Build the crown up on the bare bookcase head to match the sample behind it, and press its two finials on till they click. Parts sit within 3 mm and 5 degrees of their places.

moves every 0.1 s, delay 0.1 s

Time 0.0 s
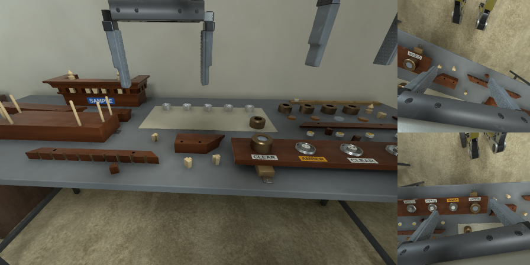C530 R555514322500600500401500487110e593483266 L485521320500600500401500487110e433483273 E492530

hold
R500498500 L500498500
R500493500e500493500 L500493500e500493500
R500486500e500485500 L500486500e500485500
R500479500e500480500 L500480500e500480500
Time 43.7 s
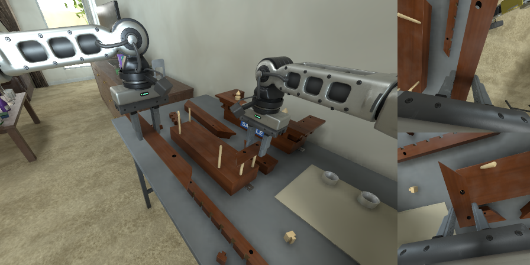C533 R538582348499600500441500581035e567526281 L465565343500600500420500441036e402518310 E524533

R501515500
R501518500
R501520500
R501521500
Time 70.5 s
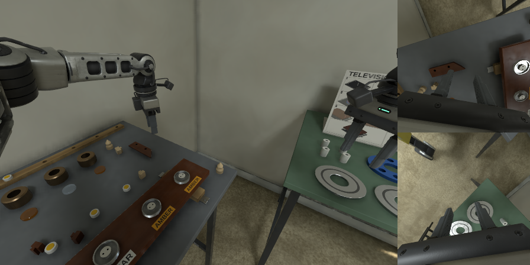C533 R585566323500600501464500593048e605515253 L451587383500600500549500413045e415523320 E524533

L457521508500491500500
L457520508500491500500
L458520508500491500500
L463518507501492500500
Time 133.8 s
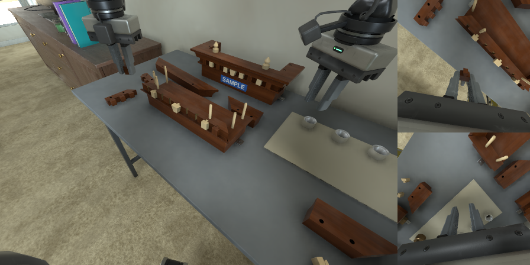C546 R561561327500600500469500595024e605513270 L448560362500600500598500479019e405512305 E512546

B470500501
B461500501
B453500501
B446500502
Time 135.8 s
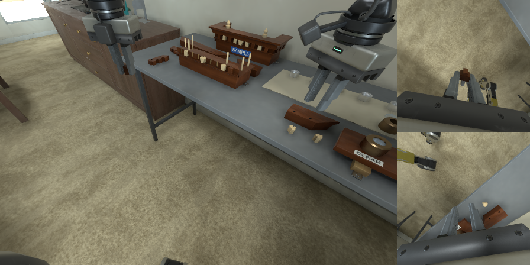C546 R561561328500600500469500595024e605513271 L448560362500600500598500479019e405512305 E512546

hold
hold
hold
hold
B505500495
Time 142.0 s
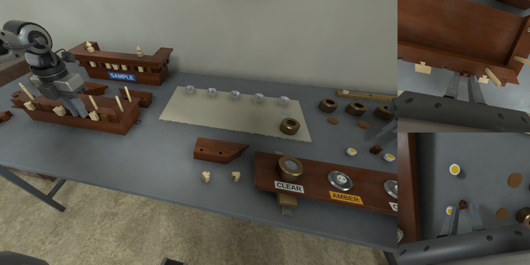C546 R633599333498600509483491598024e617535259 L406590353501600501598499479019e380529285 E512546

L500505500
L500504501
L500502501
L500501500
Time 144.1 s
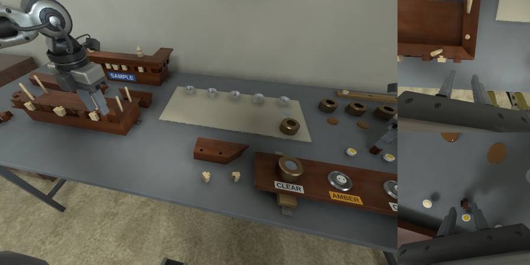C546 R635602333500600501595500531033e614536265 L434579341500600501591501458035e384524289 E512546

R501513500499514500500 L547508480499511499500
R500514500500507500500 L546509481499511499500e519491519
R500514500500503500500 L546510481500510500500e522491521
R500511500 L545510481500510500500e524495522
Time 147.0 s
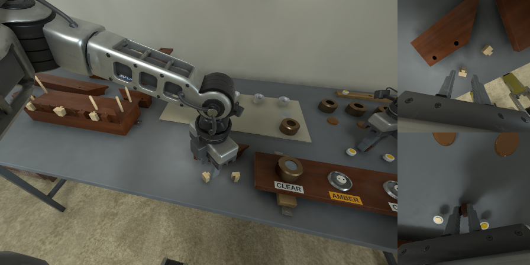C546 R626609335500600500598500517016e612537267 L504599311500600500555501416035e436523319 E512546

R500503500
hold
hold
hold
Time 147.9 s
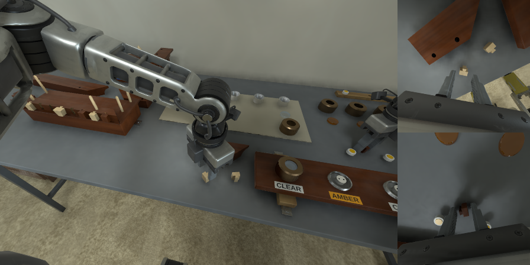C546 R626609335500600500598500518031e613537266 L502603310500600500555501416035e434526319 E512546

R500485500500493500504 L499518499
R500485500500485500500 L500513500
R499488500500478500500 L500507500500500500465
R499492500500472500500 L500503500
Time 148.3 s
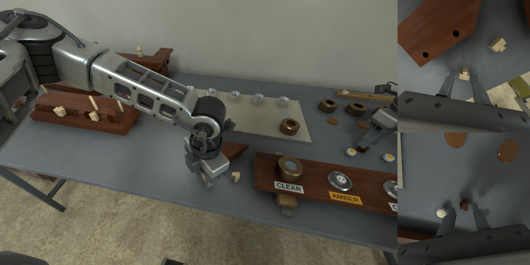C546 R626603335500600500594500534035e613534265 L501610310500600500555501416035e435529319 E512546

R499496500500468500500
R499498500500466500500
R499499500500465500500
R499498500500465500500
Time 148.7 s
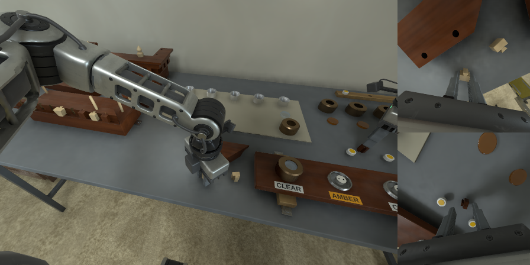C546 R626601335500600500567500575035e614534265 L501610310500600500555500416019e435529320 E512546

R499498500500465500500
R499498500500465500500
R499498499500466500500
R499498499500470500500
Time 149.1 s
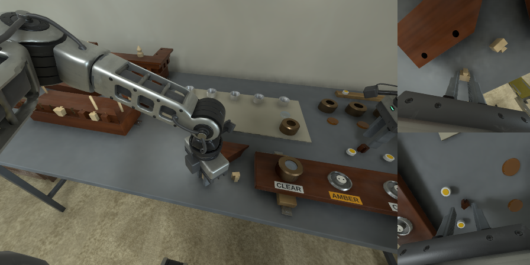C546 R625600335500600500519500598035e614534265 L501610310500600500555500416019e435529320 E512546

R499498500500474500500
R499499501500481500500
R499499500500489500500
R500500500500495500500
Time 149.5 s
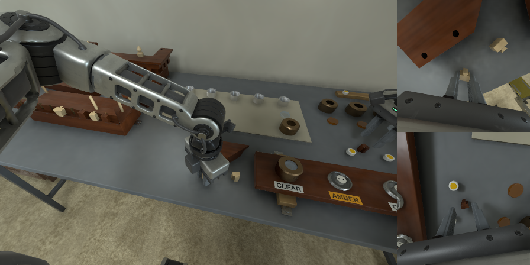C546 R625599335500600500485500599035e614535264 L501610310500600500555500416019e435529320 E512546

hold
hold
hold
R503503501
R507506501
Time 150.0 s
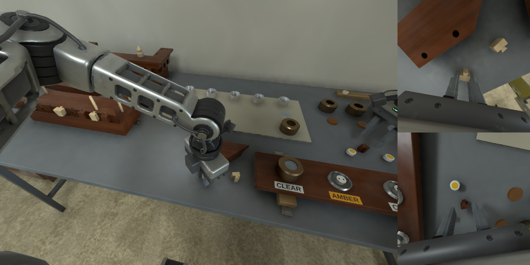C546 R625599335500600500482500598035e614535265 L501610310500600500555500416019e435529320 E512546

R508512502
R507518502
R504520501
R502518500
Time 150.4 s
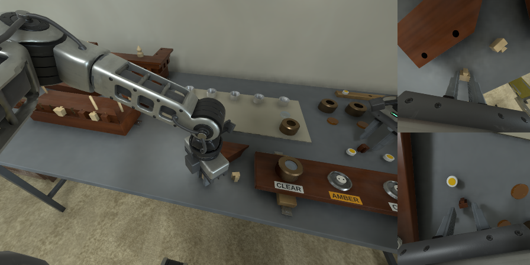C546 R628606336500600500482500598035e612538267 L501610309500600500555500416019e435529319 E512546

R501513500
R500508500
hold
hold
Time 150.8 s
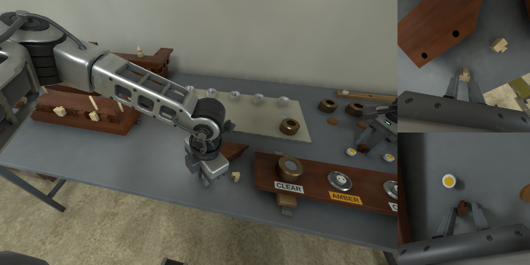C546 R628611336500600500482500598035e612540267 L501610310500600500555500416019e434529320 E512546

hold
R500500500500500500465
hold
hold
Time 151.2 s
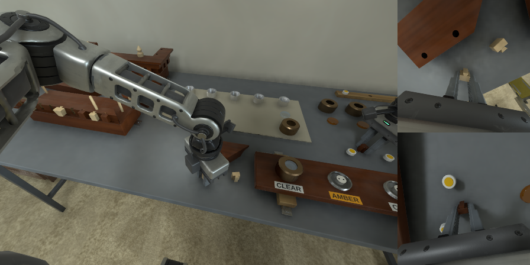C546 R628611336500600500482500598019e612540267 L501610310500600500555500416019e434529320 E512546

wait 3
R500496500 L499497501
R499491500500501500500 L498492501
R496485498500505500500 L492485503500499500500
R491480495500511500500 L483480507500497500500
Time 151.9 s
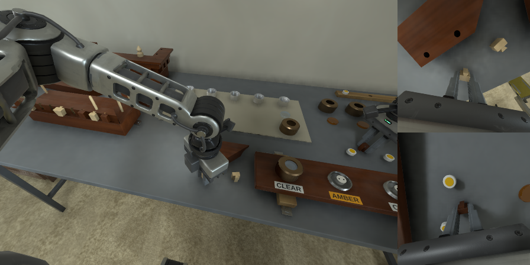C546 R628608336500600500484500599019e613538266 L500608310500600500555500416019e432527319 E512546

R484476490500520500500 L472478511500495500500
R479474488500527500500 L464477515500493500500
R475475486500531500500e509482484 L458478517500492500500
R472476485500534501500 L456480518500492500500e455491478
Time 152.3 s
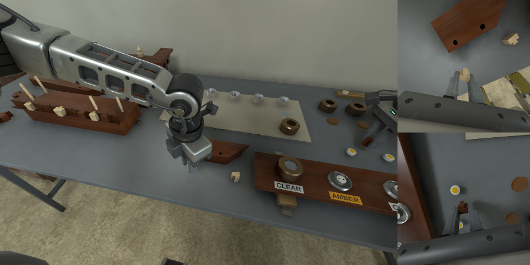C546 R620597331500600500517499599019e617531259 L487598315500600500562500422019e415523313 E512546

R472476484499536501500 L455481518500492500500e458493476
R472476484499536501500 L455482518500492501500e461496475
R472477484500536500500 L454485518499492501500e464500474
R472476484500536500500 L454486518500492501500
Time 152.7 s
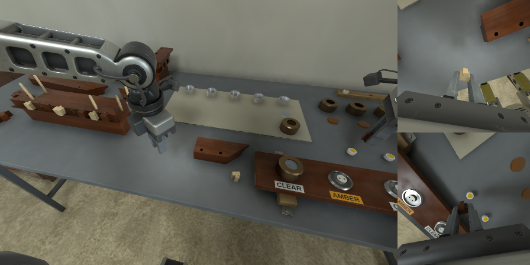C546 R608586324500600500565500576019e620525252 L467589323500600500571500430019e397520302 E512546

R472476484499535501500 L453486519500491501500
R472476484499535501500 L453488519500491500500
R472476484500536500500 L452489519500492500500
R472476484500536500500 L452490519500492501500
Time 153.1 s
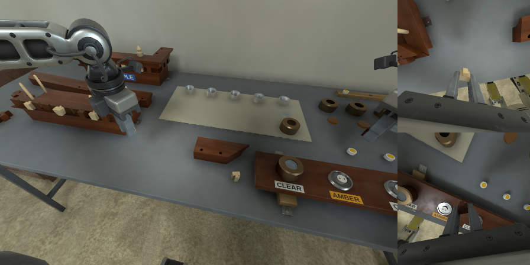C546 R596575317500600500595500532019e621522249 L446584331501600500580499440019e385524290 E512546

R472476485499536501500 L452492520500491501500
R472477485499535501500 L452494520501491500500
R474479486499532500500 L451495519501491500500
R478482488500528500500 L451496519500491501500e494502490
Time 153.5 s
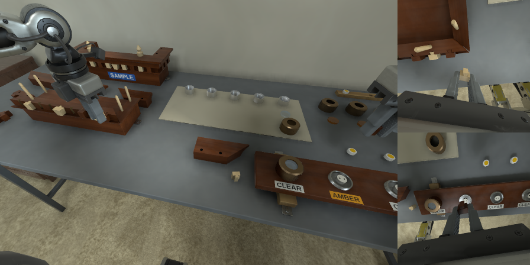C546 R583565310500600500598500480019e620517249 L424580340501600500587499451019e379527282 E512546

R485487491500520500500 L452498520500491501500e497499494
R491492495500512500500e498492499 L452499520500491501500
R496496498500506500500 L451501520500491501500
L452503520500492500500
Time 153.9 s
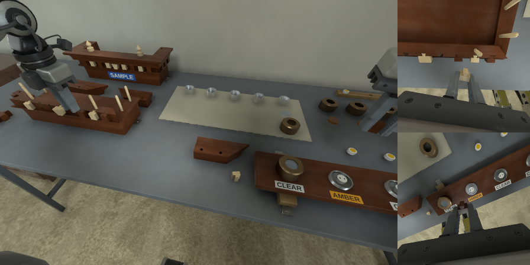C546 R577560307501600500589500455019e619514249 L403579349500600499593500464019e378527281 E512546

L454504519501492500500
L456505518501492501500
L463507515500493501500
L474508512500495501500
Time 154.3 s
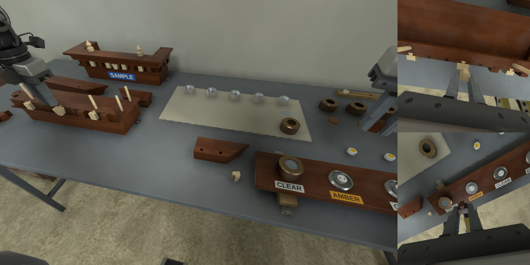C546 R577560307500600500589500455019e619514249 L382581356501600500597499475019e381527285 E512546

L485507507
L494505503
hold
L500501501
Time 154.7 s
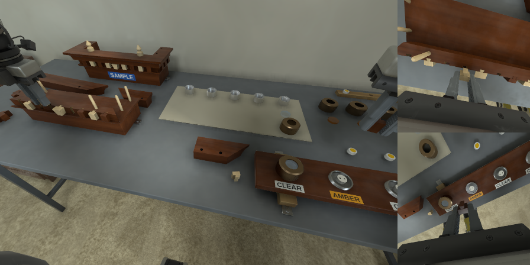C546 R577560307500600500589500455019e619514249 L377584359500600500598500478019e382527287 E512546

L500500500500499500500
hold
L500500500
hold
L501502500
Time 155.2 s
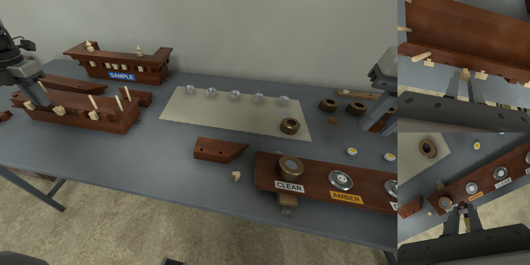C546 R577560307500600500589500455019e619514249 L376584359500600500598500479019e382527287 E512546

L501503499
L500504499
L499505499
L500506500
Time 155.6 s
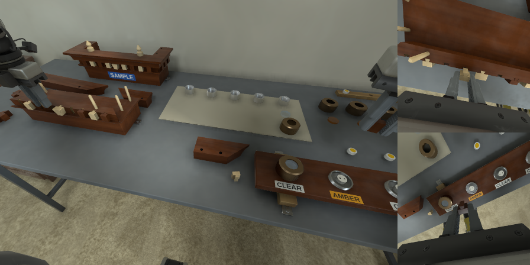C546 R577560307500600500589500455019e619514249 L377585359500600500598500479019e382528287 E512546

L500505500
L500505500
L500505500
L500505500
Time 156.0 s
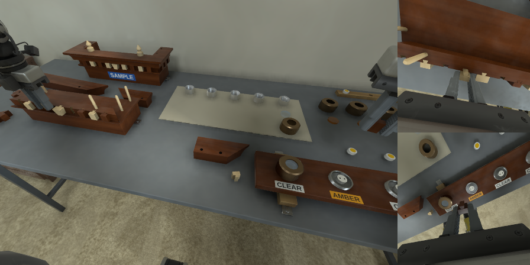C546 R577560307500600500589500455019e619514249 L377588359500600500598500479019e382528287 E512546

L500505500
L500505500
L500505500
L500505500
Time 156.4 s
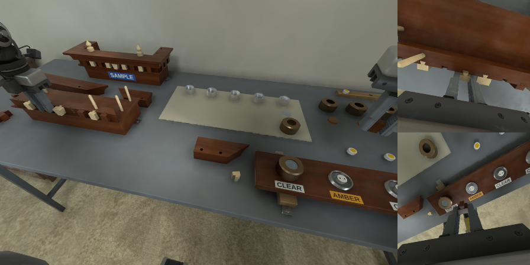C546 R577560307500600500589500455019e619514249 L377590359500600500598500479019e382529287 E512546

L500505500
hold
hold
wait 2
L500501500500500500510
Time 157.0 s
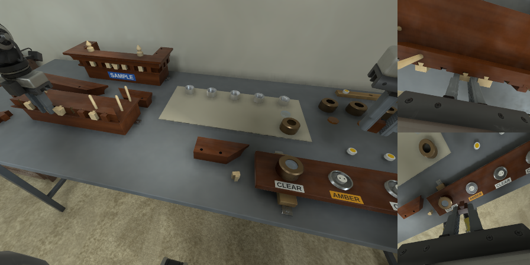C546 R577560307500600500589500455019e619514249 L377591359500600500598500479019e382529287 E512546

L500501500500500500505
hold
hold
L500498500
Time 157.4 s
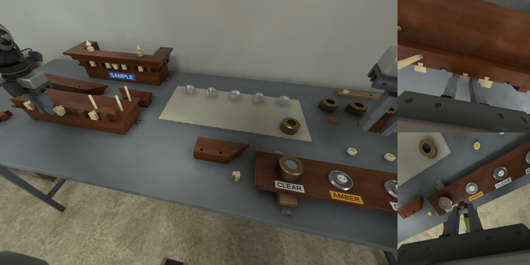C546 R577560307500600500589500455019e619514249 L377591359500600500598500479024e382529287 E512546

L500494500
L500486500
L500479500
L505475499500503500500e500490498
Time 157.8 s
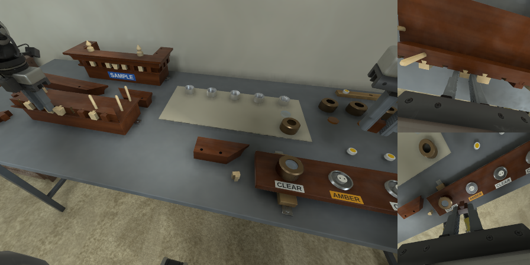C546 R577560307500600500589500455019e619514249 L377586359500600500598500479024e382528287 E512546

L512475497500507500500
L522480493500512500500
L533489488500518500500
L542496486500524500511
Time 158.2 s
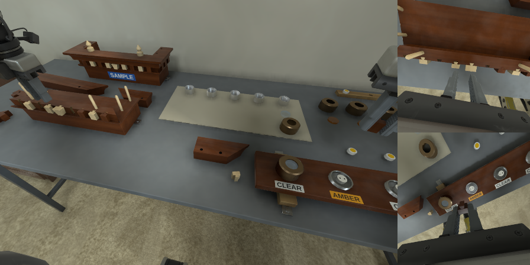C546 R577560307500600500589500455019e619514249 L386577356500600500592500462024e380526284 E512546

L547500484500527500500
L550502483499528499500
L550504482499528499500
L551504483500528499500
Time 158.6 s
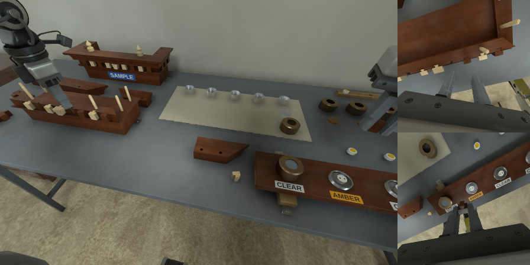C546 R577560307500600500589500455019e619514249 L407578348500600500568500427035e379526282 E512546

L551504483500529499500e505494507
L551505483499529500500
L551505483500528500500
L550507482500528499500
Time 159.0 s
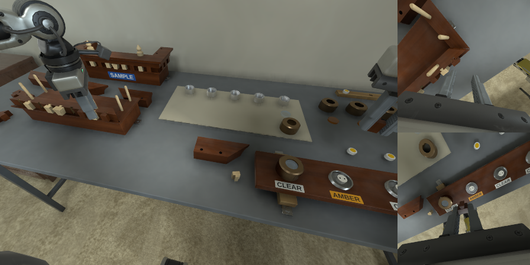C546 R577560307500600500589500455019e619514249 L430580341499600500531500405035e382524287 E512546

L550507483500528499500
L550507483499528500500
L551507483499529500500e522491524
L550508483500529499500e527491525
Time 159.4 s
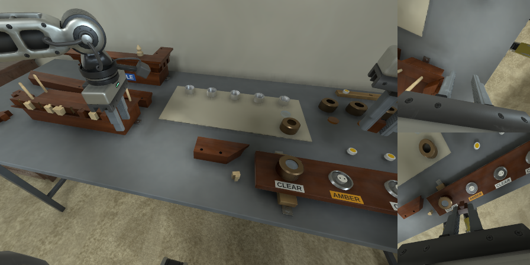C546 R577560307500600500589500455019e619514249 L452583333499600500487500401035e391521297 E512546

L550508483500528499500e529494525
L550508483500528500500e534496526
L550509483500528500500e539498526
L550510483500528499500e542499524
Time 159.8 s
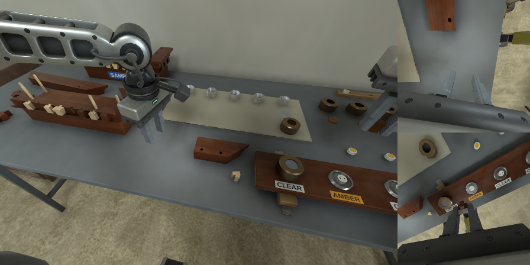C546 R577560307500600500589500455019e619514249 L474587325499600500446500416035e406519308 E512546

L550511483500528499500e545501522
L550511483500528499500e547503519
L550511483500528500500
L550511483500528500500
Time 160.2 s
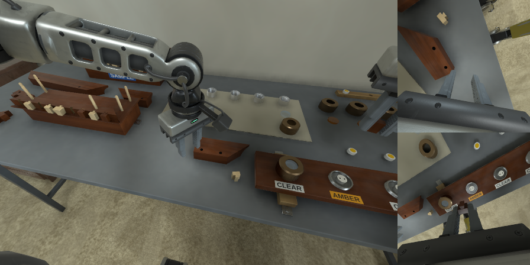C546 R577560307500600500589500455019e619514249 L497592318499600500416500446035e427520317 E512546

L549512483500528499500
L545512484500526499500
L540510487500522499500
L531508490500517500500
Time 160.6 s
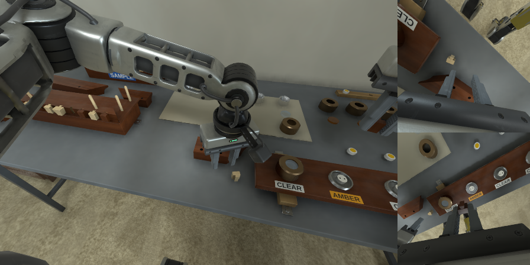C546 R577560307500600500589500455019e619514249 L517597311500600500401500483035e447525319 E512546

L521506493500512500500
L511503496500507499500
L504501498
hold
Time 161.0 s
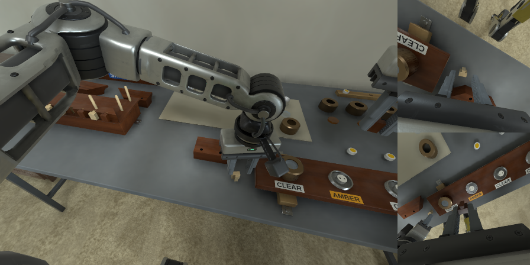C546 R577560307500600500589500455019e619514249 L523599309500600500400500495035e454526319 E512546

hold
L499503504
L499506508
L499512509
L499518508
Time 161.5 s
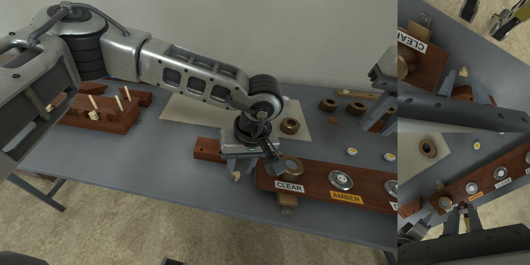C546 R577560307500600500589500455019e619514249 L523600311500600500400500495035e453528319 E512546

L500520505
L500518502e503507500
L500513500e502504500
L500507500e501503500
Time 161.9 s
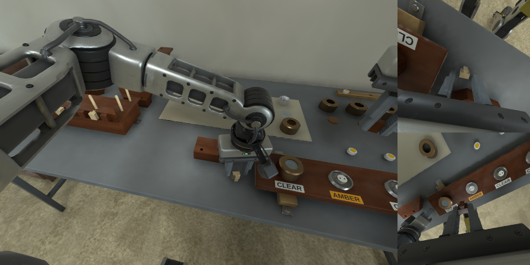C546 R577560307500600500589500455019e619514249 L523609313500600500400500495035e454532319 E512546

L500503500e500502500
Le500501500
L500499499500500500465
hold
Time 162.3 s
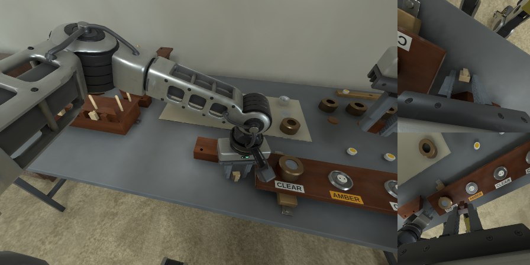C546 R577560307500600500589500455019e619514249 L523610313500600500400500495035e454533319 E512546

hold
hold
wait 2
L500496501
L498492501500499500500
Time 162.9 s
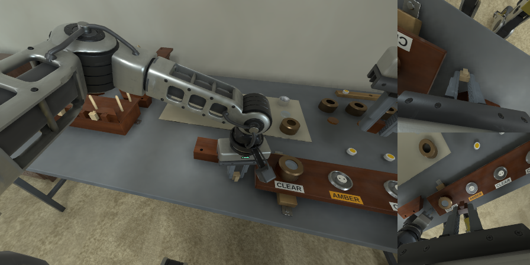C546 R577560307500600500589500455019e619514249 L522610312500600500400500495019e454532319 E512546

L490486503500494500500
L481482506500488500500
L470481510500480500500
L461482514500474500500
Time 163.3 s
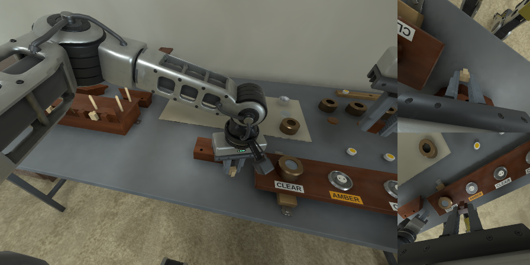C546 R577560307500600500589500455019e619514249 L517603314501600500402501482019e445528320 E512546

L454484516500470500500
L451485516499468501500e453487492
L450485516499467501500e453488488
L450485517500467500500e452491484
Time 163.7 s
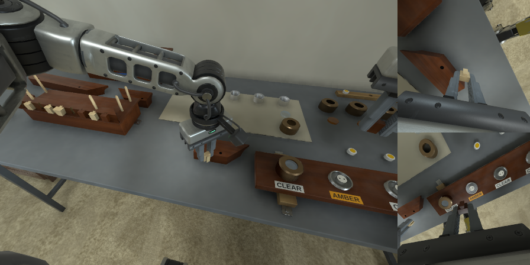C546 R577560307500600500589500455019e619514249 L496596321500600500421500439019e424522316 E512546

L449487517500467500500e453494481
L449487517500467501500e457496479
L449488517500467501500e460498477
L449489517500467501500e462499475
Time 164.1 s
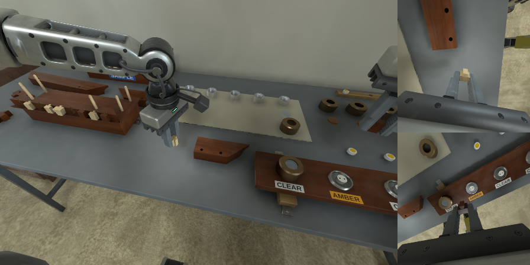C546 R577560307500600500589500455019e619514249 L474590329500600500461501408019e403520307 E512546

L449489517500467500500
L449490517500467500500
L449491518500467501500
L449492517500467501500
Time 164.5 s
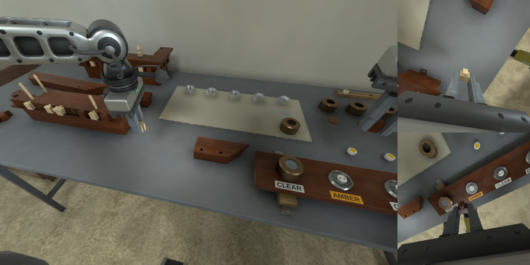C546 R577560307500600500589500455019e619514249 L451585336501600500511500401019e390522296 E512546

L449492517500467501500
L449493517500467500500
L450494518500467500500e488502484
L449494518500467501500e491501487
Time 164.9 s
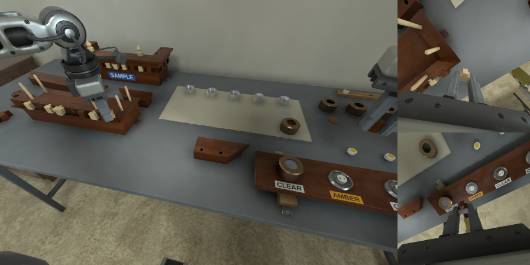C546 R577560307500600500589500455019e619514249 L428582344501600500559500419019e382524287 E512546

L449494517500467501500e494501491
L450496516500468500500
L456499515500471500500
L463503513500475501500
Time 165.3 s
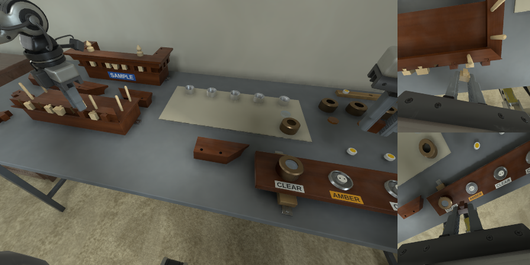C546 R577560307500600500589500455019e619514249 L406580351501600500590499457019e380525284 E512546

L474507509500483501500
L485509505501491501500
L493508502501496501500
L498506501
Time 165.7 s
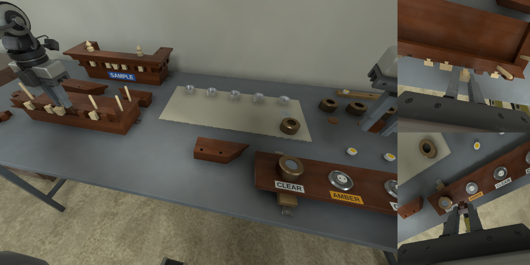C546 R577560307500600500589500455019e619514249 L396583355500600500598500478019e380526284 E512546

L500503500500500500500
L501501500
hold
hold
